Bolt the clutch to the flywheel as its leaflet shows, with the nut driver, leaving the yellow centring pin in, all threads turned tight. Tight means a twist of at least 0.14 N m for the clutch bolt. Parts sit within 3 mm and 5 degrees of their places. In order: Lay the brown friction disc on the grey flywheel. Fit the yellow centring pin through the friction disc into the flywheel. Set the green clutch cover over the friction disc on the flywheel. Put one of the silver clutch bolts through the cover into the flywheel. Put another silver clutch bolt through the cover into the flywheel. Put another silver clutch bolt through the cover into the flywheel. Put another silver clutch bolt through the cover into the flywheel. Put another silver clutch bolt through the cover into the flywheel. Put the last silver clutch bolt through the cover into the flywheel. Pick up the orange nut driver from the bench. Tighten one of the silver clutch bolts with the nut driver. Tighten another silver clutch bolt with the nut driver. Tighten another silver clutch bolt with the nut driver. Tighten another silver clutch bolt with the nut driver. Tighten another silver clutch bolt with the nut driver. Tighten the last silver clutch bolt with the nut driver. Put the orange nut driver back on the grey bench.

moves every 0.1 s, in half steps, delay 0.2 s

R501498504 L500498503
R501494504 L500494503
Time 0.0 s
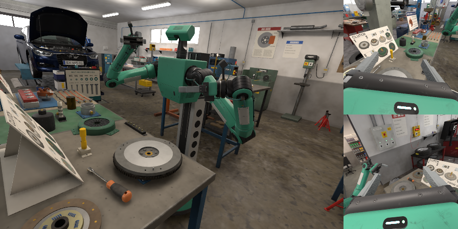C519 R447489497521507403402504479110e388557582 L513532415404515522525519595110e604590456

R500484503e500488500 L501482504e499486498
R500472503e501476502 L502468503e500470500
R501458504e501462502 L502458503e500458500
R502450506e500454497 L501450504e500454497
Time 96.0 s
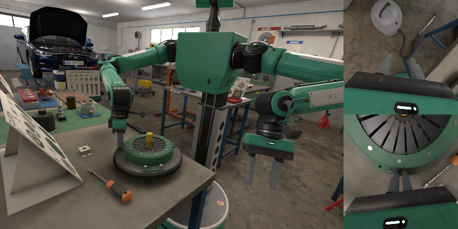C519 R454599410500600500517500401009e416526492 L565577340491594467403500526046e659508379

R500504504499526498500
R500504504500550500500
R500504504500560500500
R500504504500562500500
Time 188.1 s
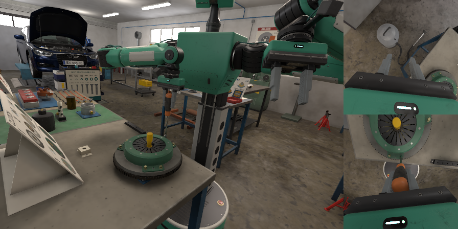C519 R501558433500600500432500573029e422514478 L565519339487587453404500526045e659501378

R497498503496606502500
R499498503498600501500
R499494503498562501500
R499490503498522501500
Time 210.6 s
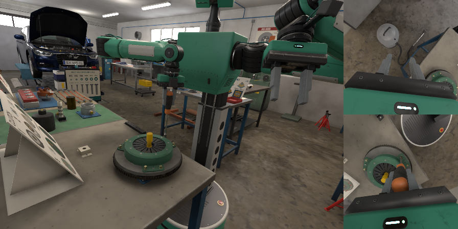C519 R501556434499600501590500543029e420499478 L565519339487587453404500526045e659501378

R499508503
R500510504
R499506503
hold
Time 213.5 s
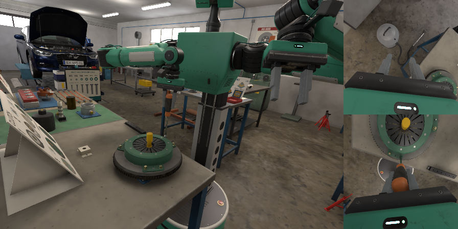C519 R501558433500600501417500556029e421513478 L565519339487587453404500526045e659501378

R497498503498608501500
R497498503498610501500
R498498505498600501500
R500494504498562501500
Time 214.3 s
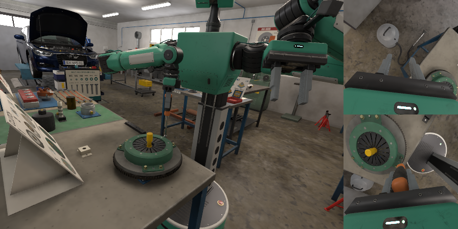C519 R500557434500600500512500599029e422517479 L565519339487587453404500526045e659501378

R501496502500418500500
R501496502503400501500
R503498501501396502500
R503498501500396500500
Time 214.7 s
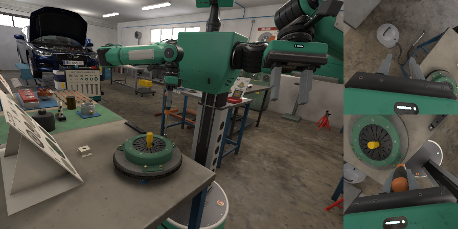C519 R501556433499600500461500592029e421510478 L565519339487587453404500526045e659501378

R503498501500398500500
R503498501500396500500
R503498503500396500500
R502498504502396499500
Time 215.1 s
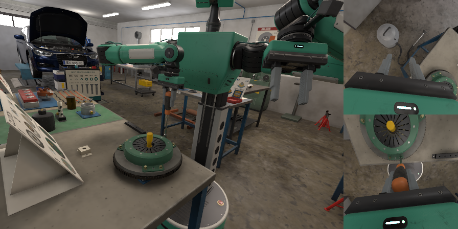C519 R501556433500600499412500547029e421508477 L565519339487587453404500526045e659501378

R503498505502396499500
R503498505500398500500
R503498505500398500500
R501496506500396500500
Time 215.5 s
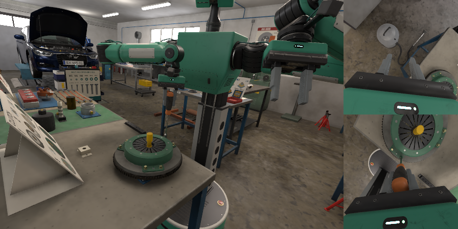C519 R502556433500600500408500461029e421506477 L565519339487587453404500526045e659501378

R501496506500396500500
R500498504501398502500
R500498504503396501500
R501498506502394499500
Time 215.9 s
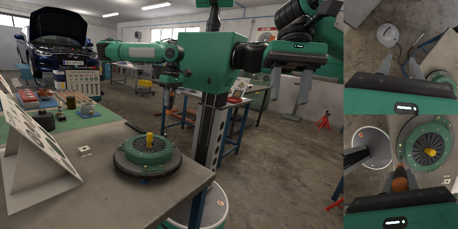C519 R502556434501600500453500412029e421504477 L565519339487587453404500526045e659501378

R499498507500396500500
R496498506500398500500
R498498505500396500500
R498498505501396502500
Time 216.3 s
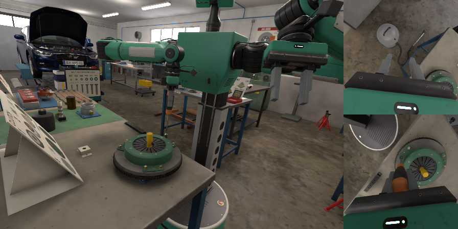C519 R502556434501600500538500408029e420503478 L565519339487587453404500526045e659501378

R497498503501396502500
R497498503503398501500
R497498503502396499500
R497498503502396499500
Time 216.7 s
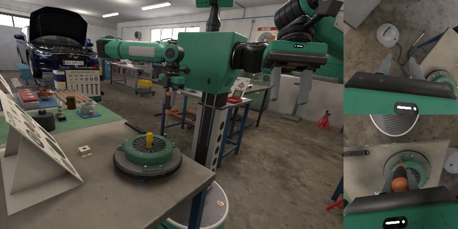C519 R501556435500600501592500461029e420501478 L565519339487587453404500526045e659501378

R497498503500400500500
R496498502500416500500
R498498501501440502500e499488498
R499500503501468502500
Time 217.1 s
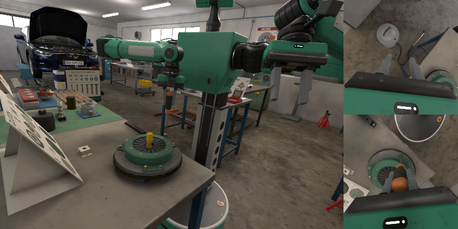C519 R501556435500600501597500526029e420500478 L565519339487587453404500526045e659501378

R501504502
R501508502
R499510503
hold
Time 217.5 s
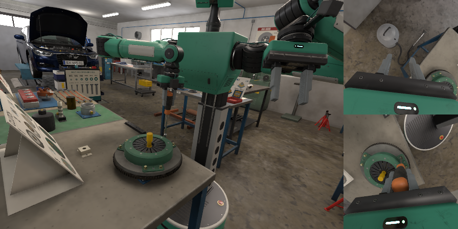C519 R501557434499600501589500545029e420499477 L565519339487587453404500526045e659501378

R499512503499500498500
hold
hold
hold
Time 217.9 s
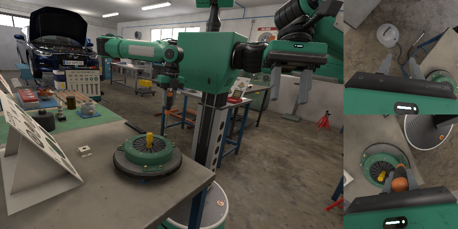C519 R501558434500600501589500545029e420500478 L565520339487587453404500526045e659501378

R500496504
R501496506
R501494506
R500496504
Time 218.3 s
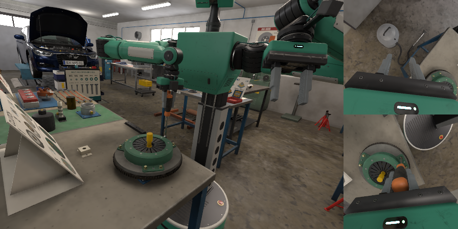C519 R501558434500600501589500545029e420500478 L565519339487587453404500526045e659501378

hold
hold
R500498504500542500500
R503498505500584500500
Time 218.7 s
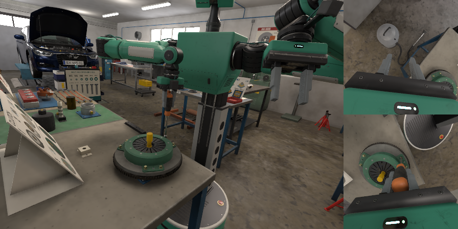C519 R501558435500600500589500545029e420500478 L565519339487587453404500526045e659501378

R503498505500600500500
R504498505500602500500
R504498505500600500500
R504498505500600500500
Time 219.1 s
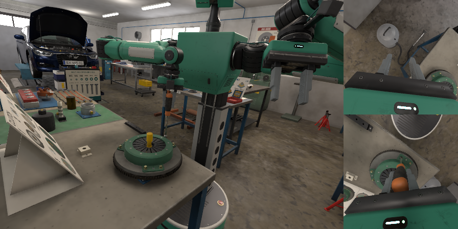C519 R501558435500600500598500478029e420502478 L565519339487587453404500526045e659501378

R503498503499600498500
R503498503499602498500
R503498501499600498500
R503498501499602498500
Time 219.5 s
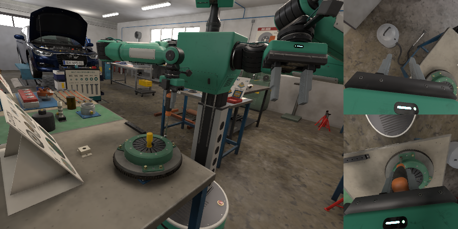C519 R502558435500600500547500412029e421504477 L565519339487587453404500526045e659501378

R503498501499600498500
R503498501499600498500
R500498500499602498500
R500498500498602496500e501504502
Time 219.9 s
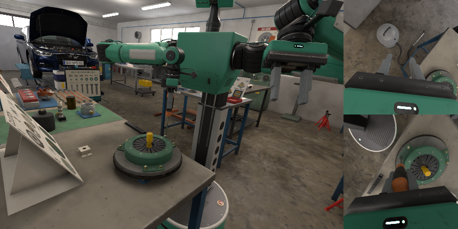C519 R502558434500600500483500401029e421506477 L565519339487587453404500526045e659501378

R500498500497602497500
R500498500497602499500
R500498500497600499500
R498498501497600499500
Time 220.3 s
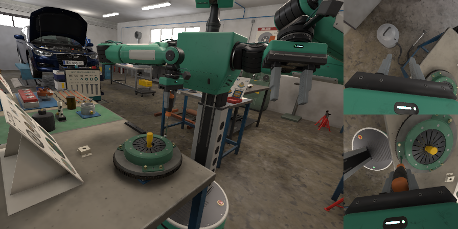C519 R502558434500600500419500441029e421508477 L565519339487587453404500526045e659501378

R496498502497600499500
R496498502497602499500
R496498502497602499500
R496498502497602499500
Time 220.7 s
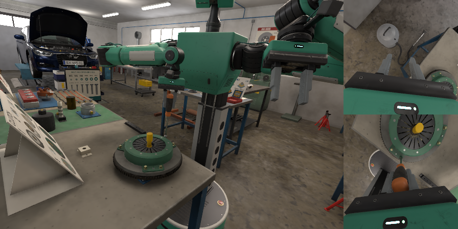C519 R501558433500600500402500522029e421510478 L565519339487587453404500526045e659501378

R497498503497600499500
R497498503498598501500
R497498503498588501500
R499498503498572501500
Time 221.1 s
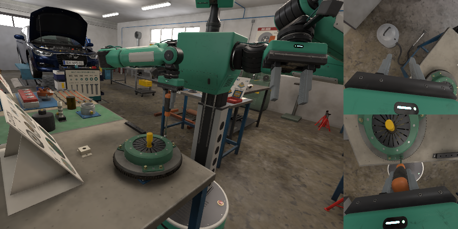C519 R501558433500600500436500577029e421514478 L565519339487587453404500526045e659501378

R499498503498556501500
R499498503498540501500
R499498503498522501500
R499498503
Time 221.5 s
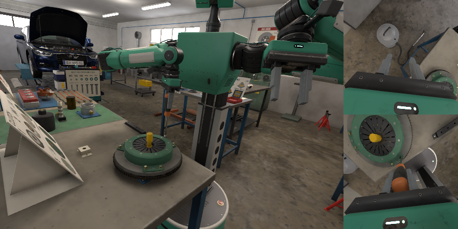C519 R501558434499600500472500596029e422516478 L565519339487587453404500526045e659501378

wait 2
R499496503500500500500
R499492503500498500500
R499484503500498500500e498482496
R499474503500490500500e492458497
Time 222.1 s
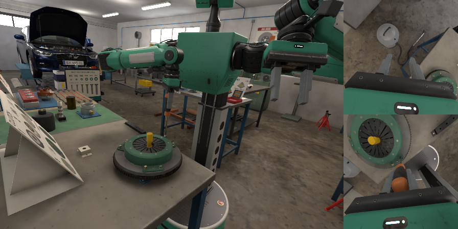C519 R501558434499600500473500596029e422516479 L565520339487587453404500526045e659501378

R501460502500456500500e493442494
R501456502498418501500e494448496
R489466494500398500500
R468472484500396500500
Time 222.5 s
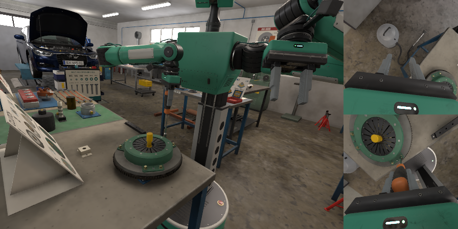C519 R501553433500600500452500588029e421506478 L565519339487587453404500527045e659500378

R453480475502398499500
R445488472500396500500
R441494472500394500500
R438496471501394502500
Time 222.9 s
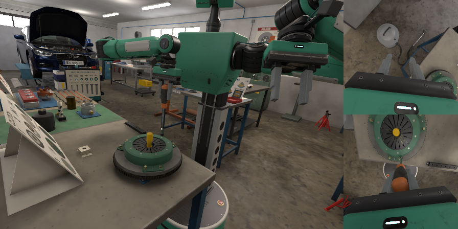C519 R492548428501600500402501519029e417502482 L565520339487587453404500527045e659501378

R438496471500396500500
R438498471500396500500
R438498471500396500500
R436498472500394500500
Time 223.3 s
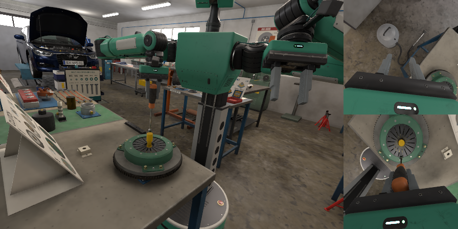C519 R480547422501600500412501452029e414502487 L565519339487587453404500526045e659501378

R437496474500394500500
R439498473500396500500
R443500476500396500500
R449506480500396500500
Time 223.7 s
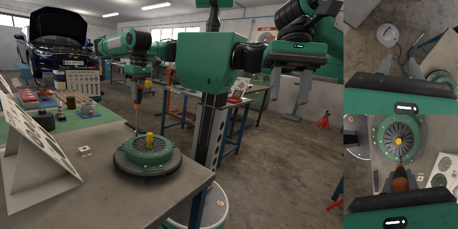C519 R466547415501600500472501404029e412501490 L565519339487587453404500526045e659501378

R460514485500394500500
R474522492500398500500
R487522500500418500500
R495518503498440501500
